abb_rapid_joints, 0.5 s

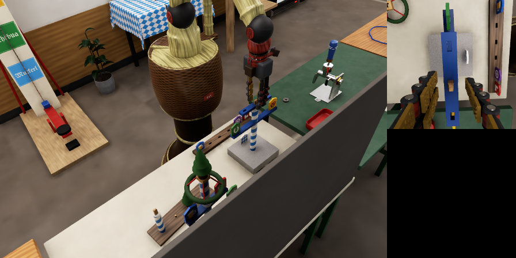R joints 3 8 30 97 0 45 83, 557 -24 318, 0 0 -100, -100 -7 0, 42. Torso joints 277. Base. Camera 1168 -638 1012, -63 34 -69, 56 82 -10
MoveAbsJ [2.8,8.1,29.8,97.1,0.3,45.0,83.1], vmax, fine, tool0;
g_MoveTo 42.3;
Set_torso [277.1];
Set_base [0.0,0.0,0.0];

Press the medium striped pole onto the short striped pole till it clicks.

MoveAbsJ [8.3,7.8,27.8,95.4,0.2,49.0,77.7], vmax, fine, tool0;
g_MoveTo 46.3;
